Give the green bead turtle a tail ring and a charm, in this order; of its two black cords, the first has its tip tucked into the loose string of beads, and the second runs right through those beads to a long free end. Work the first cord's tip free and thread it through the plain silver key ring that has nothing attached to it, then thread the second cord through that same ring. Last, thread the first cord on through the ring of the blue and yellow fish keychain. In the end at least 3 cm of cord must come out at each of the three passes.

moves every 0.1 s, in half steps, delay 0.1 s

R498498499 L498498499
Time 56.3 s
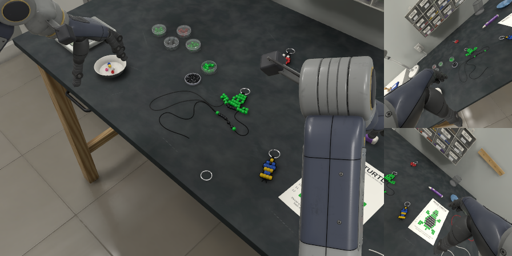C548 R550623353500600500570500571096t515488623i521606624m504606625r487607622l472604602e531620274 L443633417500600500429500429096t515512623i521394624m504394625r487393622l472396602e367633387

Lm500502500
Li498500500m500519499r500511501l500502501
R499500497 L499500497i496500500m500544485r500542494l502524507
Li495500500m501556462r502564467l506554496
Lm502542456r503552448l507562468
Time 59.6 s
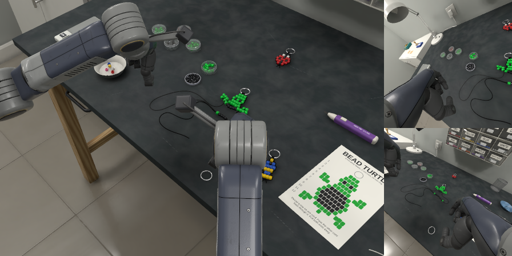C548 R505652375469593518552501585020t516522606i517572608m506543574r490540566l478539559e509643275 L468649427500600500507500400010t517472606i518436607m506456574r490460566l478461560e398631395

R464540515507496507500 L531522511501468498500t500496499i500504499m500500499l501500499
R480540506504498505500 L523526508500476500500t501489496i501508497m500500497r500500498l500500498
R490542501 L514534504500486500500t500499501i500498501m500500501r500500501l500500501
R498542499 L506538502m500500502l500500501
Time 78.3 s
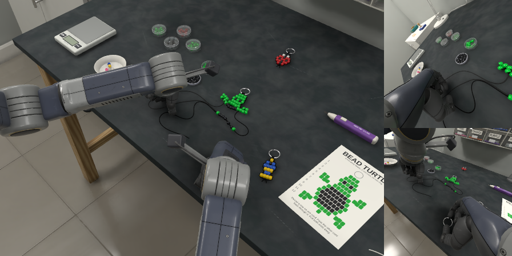C548 R498673377464591521550500587010t517528607i518564608m506544568r490541561l479541555e494651269 L475676430500600500530500405007t518469607i518437608m506457573r490460565l479461558e407636389

L498508499m500500501r500500501
L498512499
L498508499
L499504497
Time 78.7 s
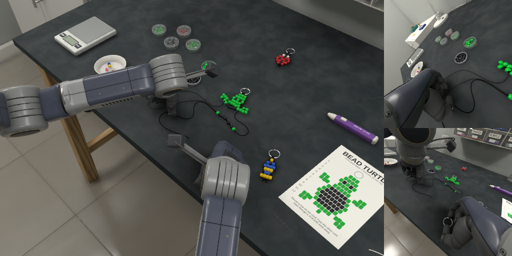C548 R498673377464591521550500587010t517528607i518564608m506544568r490541561l479541555e494651269 L475677430500600501530501405007t517469606i518437607m506457574r490460566l479461559e407637388

hold
Lt501500501i500500501
Lt500497501i500502501
Lt500495501i500504501
hold
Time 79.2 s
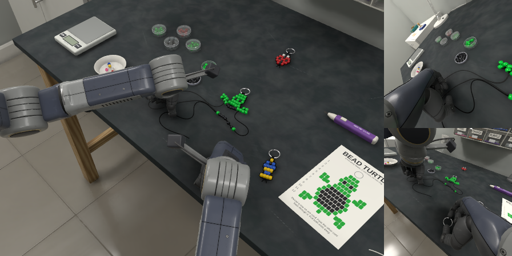C548 R498673377464591521550500587010t517528607i518564608m506544568r490541561l479541555e494651269 L475677430500600501530501405005t517468606i518438607m506457574r490460566l479461559e407637388

Li500504501
Li500504501
Lt500499500i500505501
Lt500498500i500505500
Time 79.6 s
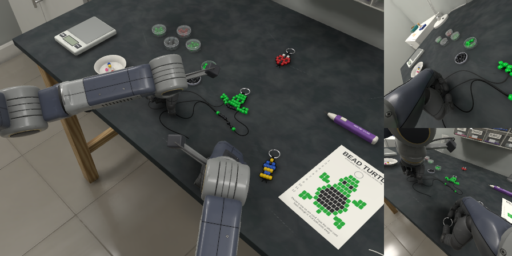C548 R498673377464591521550500587010t517528607i518564608m506544568r490541561l479541555e494651269 L475677430500600501530501405000t517464607i518442608m506457574r490460566l479461559e407636389

Lt500498500i500505500
Rt501502498 Lt500497500i500504500
Lt500497500i500504500
Lt500496500i500504500
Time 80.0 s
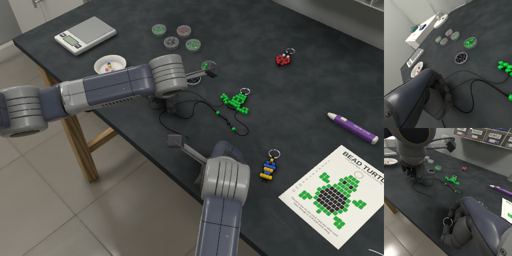C548 R498673377464591521550500587010t518528607i518564608m506544568r490541561l479541555e494651269 L475677430500600501530501405000t517461606i519448607m506457574r490460566l479461559e407636389

Lt500496500
Lt501496500i501504499
Lt501495500
Lt501498500
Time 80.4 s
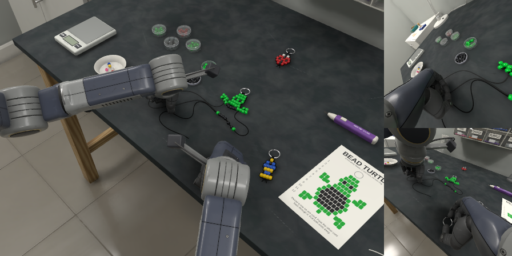C548 R498673377464591521550500587010t518528607i518564608m506544568r490541561l479541555e494651269 L475677430500600501530501405000t517459607i519449608m506457574r490460566l479461559e407636389

Lt501498498i500503498
Lt501495497i501505497m500500497r500500497l501499498
hold
Lt501494497m500500497r500500497l501500497
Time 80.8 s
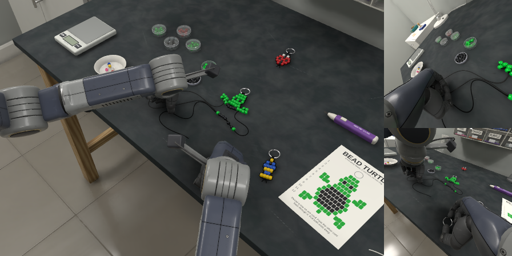C548 R498673377464591521550500587010t518528607i518564608m506544568r490541561l479541555e494651269 L475677430500600501530501405000t517459606i520450607m506457573r490460565l479461558e407637388

Lm500500497r500500497l500500498
Lm500500497r500500497l500500498
Lm500500497r500500497l500500498
Lm500500497r500500497l501499498
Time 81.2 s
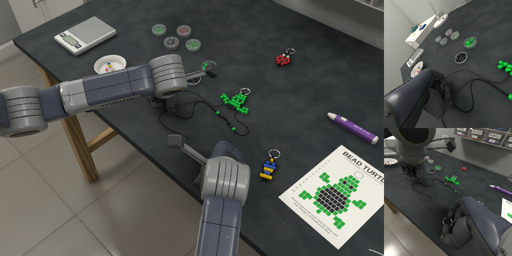C548 R498673377464591521550500587010t518528607i518564608m506544568r490541561l479541555e494651269 L475677430500600501530501405000t518459606i521450607m506456569r490460561l479460556e407637388

Lm500500497l500499498
Lm500500497r500499497l500499498
Lm500500497l500500498
L499500497m500499498l500499498
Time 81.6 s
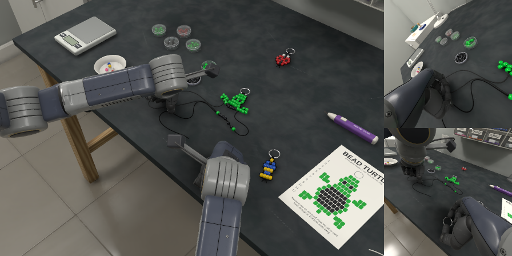C548 R498673377464591521550500587010t518528607i518564608m506544568r490541561l479541555e494651269 L475677430500600501530501405000t518459606i521450607m506456565r490459558l479459553e407637388

L499490497m500499498r499499499
L499482497
L498478499m500499499r499499499
L498484499r500499499
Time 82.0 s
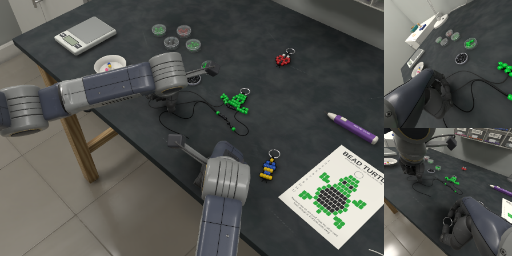C548 R498673377464591521550500587010t518528607i518564608m506544568r490541561l479541555e494651269 L475675429500600500530500405000t518459607i521450608m506455563r490458557l478458551e407636389

hold
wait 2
Lr500499500
hold
Rt499502499
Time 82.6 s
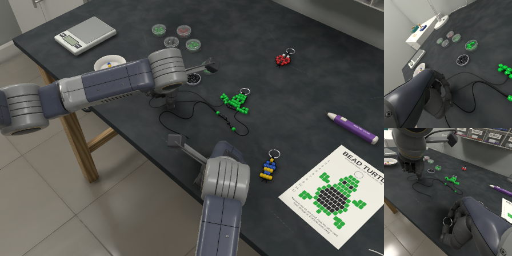C548 R498673377464591521550500587010t518528607i518564608m506544568r490541561l479541555e494651269 L475674430500600500530500405000t518459607i521450608m506455563r490457556l478458551e407636389

hold
R498490499 L495492508500508500500
R501472498 L486484525500522500500e470494514
R509466504 L483480534500532500500e459494516
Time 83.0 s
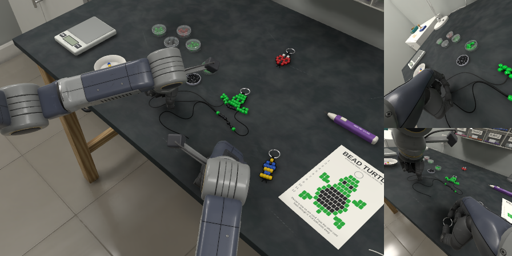C548 R498673377464591521550500587010t518528607i518564608m506544568r490541561l479541555e495651269 L475673430499600500528500404000t518459607i521450608m506455563r490457556l478458551e406636389

R521474511501500503500 L481482536500532500500e459496511
R536486519 L484482532501532498500e463496509
R547496523502500504500 L485480533501532498500
R550500526 L486478532498532499500
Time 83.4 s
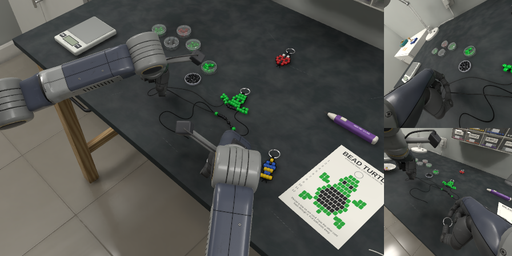C548 R502667380462590521550501587010t518528607i518564608m506544568r490541561l479541555e501648272 L471669438500600500504500400000t518459607i521450608m506455563r490457556l478458551e397635392

R552500527503500502500 L487474527499532497500
R555500526505500503500 L492468519499532494500
R553500525 L501462510497532493500
R552500527502500504500 L510454499495532492500
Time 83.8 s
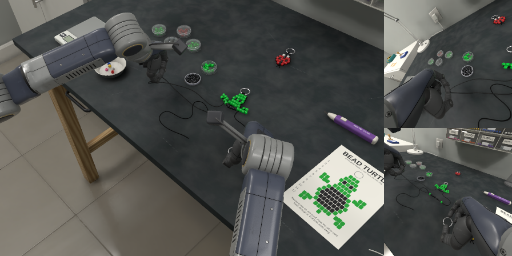C548 R514667386460589523550500587010t518528607i518564608m506544568r490541561l479541555e508643277 L469664444502600499479500402000t518459607i521450608m506455563r490457556l478458551e390633394

R552500527502500504500 L515448491495530490500e489480517
R548500525503500502500 L523444484493530488500e492478519
R539502525503500502500 L526440479493530488500e500478519
R521506523 L529440474493530486500e503480517
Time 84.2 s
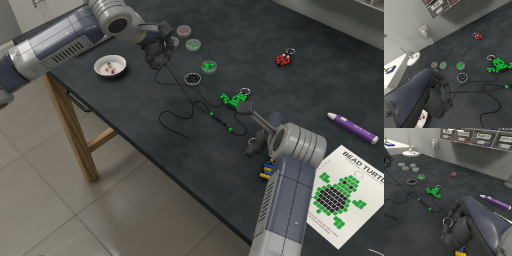C548 R526668393457587524549500587010t518528607i518564608m506544568r490541561l479541555e515636284 L474651442509599493454498411000t517459606i521450608m506455563r490457556l478458551e387628398

R500510522 L530440472493530486500
R485512519 L530442472492528487500
R478512519 L534450470492524490500
R483512515 L540458469492520490500
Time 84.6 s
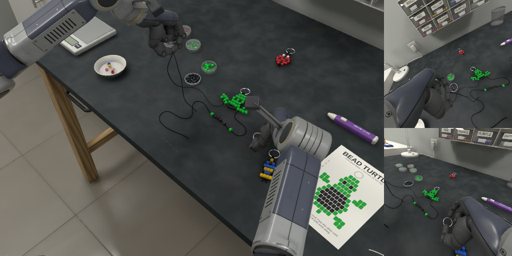C548 R526670399457587524549500587010t518528607i518564608m506544568r490541561l479541555e514635288 L481639436516598485435499424000t517459606i521450608m506455563r490457556l478458551e390624402

L544466466494518491500
R498498499502502501500 L546472463493516493500
L547478461494514494500
R499498497500500500500 L548482462494512494500e533484507
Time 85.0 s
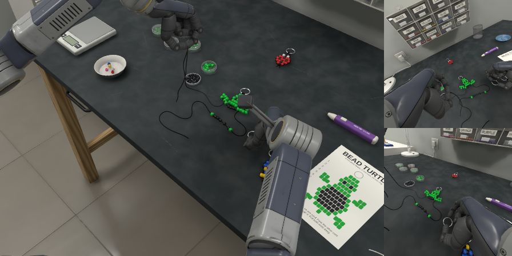C548 R524672400457587525550500587010t518528607i518564608m506544568r490541561l479541555e514636289 L491632429519596478425499433000t517459606i521450608m506455563r490457556l478458551e397621404

L550484461494510494500e533484507
L550484461494510494500
L550484461493510496500
L550482461495510497500
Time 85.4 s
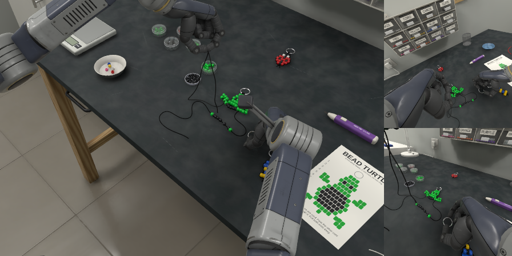C548 R524672400457587525550500587010t518528607i518564608m506544568r490541561l479541555e514636289 L502628420521594472420499440000t517459606i521450608m506455563r490457556l478458551e404618405

L548484462496510495500
L546486463496510495500
L541486467496508495500
L534488474495506497500
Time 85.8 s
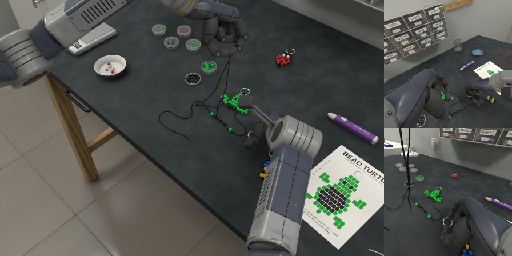C548 R525672400457587525550500587010t518528607i518564608m506544568r490541561l479541555e514636289 L513625412521592467416500446000t517459606i521450608m506455563r490457556l478458551e413615404

L525492480497506498500
L517494485
L508496491499502497500
L504496493
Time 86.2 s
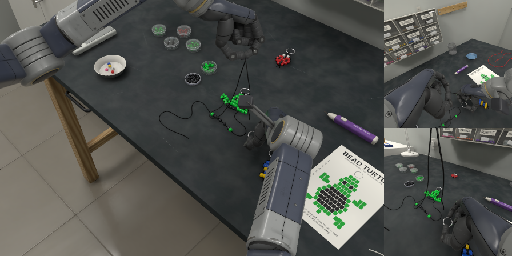C548 R525672400457587525550500587010t518528607i518564608m506544568r490541561l479541555e514636289 L518624409521591464414500449000t517459606i521450608m506455563r490457556l478458551e416614404

Le501492503
hold
hold
hold
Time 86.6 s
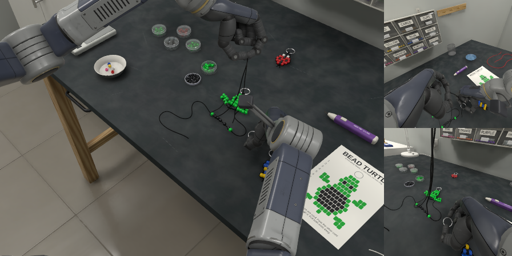C548 R525671400457587525550500587010t518528607i518564608m506544568r490541561l479541555e514635289 L519623408521591464414500450000t517459606i521450608m506455563r490457556l478458551e416613404

hold
hold
hold
hold
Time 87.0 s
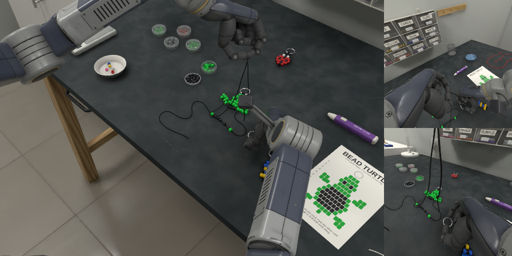C548 R524672400457587525550500587010t518528607i518564608m506544568r490541561l479541555e514635289 L519623408521591464414500450000t517459606i521450608m506455563r490457556l478458551e416614404

hold
hold
hold
hold
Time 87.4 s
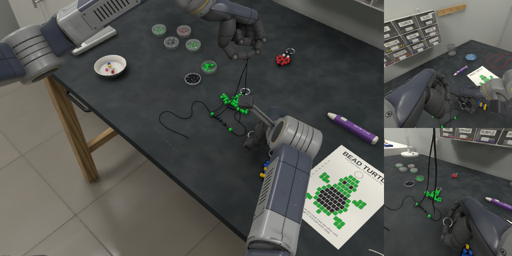C548 R524672400457587525550500587010t518528607i518564608m506544568r490541561l479541555e514635289 L519623408521591464414500450000t517459606i521450608m506455563r490457556l478458551e416614404

hold
hold
hold
hold
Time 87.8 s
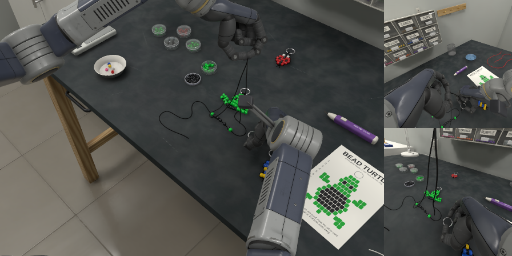C548 R525672400457587525550500587010t518528607i518564608m506544568r490541561l479541555e514635289 L519623408521591464414500450000t517459606i521450608m506455563r490457556l478458551e416614404

hold
hold
hold
hold
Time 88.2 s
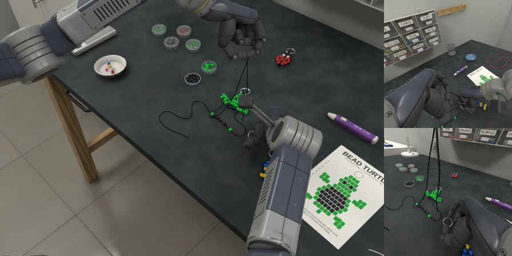C548 R525672400457587525550500587010t518528607i518564608m506544568r490541561l479541555e514635289 L519623408521591464414500450000t517459606i521450608m506455563r490457556l478458551e416614404

hold
hold
hold
hold
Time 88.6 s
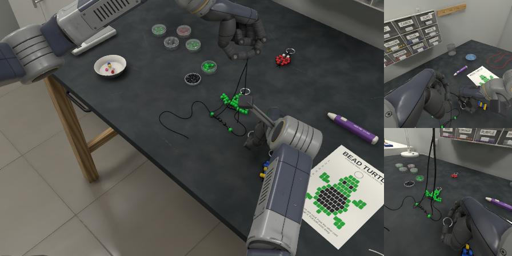C548 R525672400457587525550500587010t518528607i518564608m506544568r490541561l479541555e514635289 L519623408521591464414500450000t517459606i521450608m506455563r490457556l478458551e416614404

hold
hold
hold
hold
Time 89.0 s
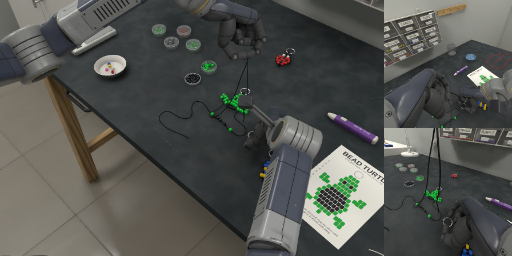C548 R525672400457587525550500587010t518528607i518564608m506544568r490541561l479541555e514635289 L519623408521591464414500450000t517459606i521450608m506455563r490457556l478458551e416614404

hold
hold
hold
hold
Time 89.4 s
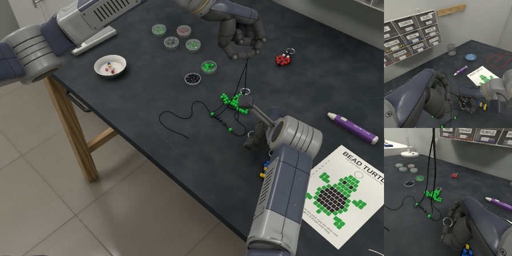C548 R525672400457587525550500587010t518528607i518564608m506544568r490541561l479541555e514635289 L519623408521591464414500450000t517459606i521450608m506455563r490457556l478458551e416614404

hold
hold
hold
hold
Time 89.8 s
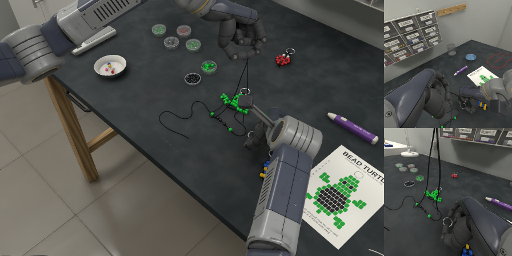C548 R525672400457587525550500587010t518528607i518564608m506544568r490541561l479541555e514635289 L519623408521591464414500450000t517459606i521450608m506455563r490457556l478458551e416614404

hold
hold
hold
hold
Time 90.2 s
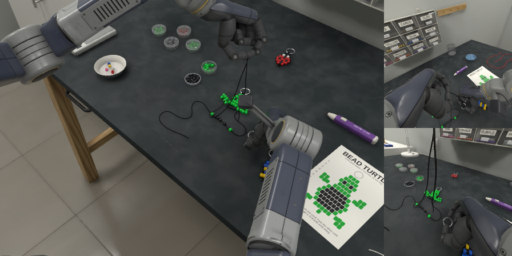C548 R525672400457587525550500587010t518528607i518564608m506544568r490541561l479541555e514635289 L519623408521591464414500450000t517459606i521450608m506455563r490457556l478458551e416614404

hold
hold
hold
hold
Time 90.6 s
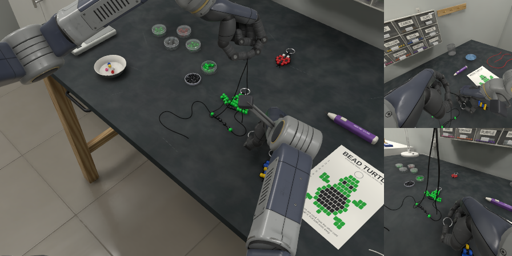C548 R525672400457587525550500587010t518528607i518564608m506544568r490541561l479541555e514635289 L519623408521591464414500450000t517459606i521450608m506455563r490457556l478458551e416614404

hold
hold
hold
hold
